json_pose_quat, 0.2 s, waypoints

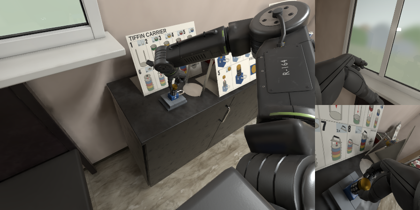R 529 -387 104, 0 0 -100, 29 -96 0, 30, tips 12 18 104, 20 61 105, 5 61 105, -8 34 52, -18 33 47. L 340 359 528, 80 -39 -46, -57 -75 -34, 81, tips 13 10 103, 18 -89 104, 3 -89 105, -11 -90 102, -24 -88 86. Base. Head -32 46. Camera 121 -42 524, 59 -37 -72, -53 -85 0
{"right": {"position": [0.529, -0.387, 0.104], "rotation": [0.001, -0.989, -0.146, 0.001], "gripper": 0.030, "thumb": [0.012, 0.018, 0.104], "index": [0.020, 0.061, 0.105], "middle": [0.005, 0.061, 0.105], "ring": [-0.008, 0.034, 0.052], "little": [-0.018, 0.033, 0.047]}, "left": {"position": [0.340, 0.359, 0.528], "rotation": [0.018, 0.778, -0.353, 0.519], "gripper": 0.081, "thumb": [0.013, 0.010, 0.103], "index": [0.018, -0.089, 0.104], "middle": [0.003, -0.089, 0.105], "ring": [-0.011, -0.090, 0.102], "little": [-0.024, -0.088, 0.086]}, "base": [0.000, 0.000, 0.000], "head": [-0.558, 0.804]}

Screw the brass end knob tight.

{"right": {"position": [0.528, -0.386, 0.103], "rotation": [0.000, -0.911, -0.413, 0.002], "gripper": 0.031, "index": [0.020, 0.060, 0.105], "ring": [-0.008, 0.034, 0.054], "little": [-0.018, 0.032, 0.048]}, "left": {"position": [0.339, 0.359, 0.528]}, "head": [-0.556, 0.804]}
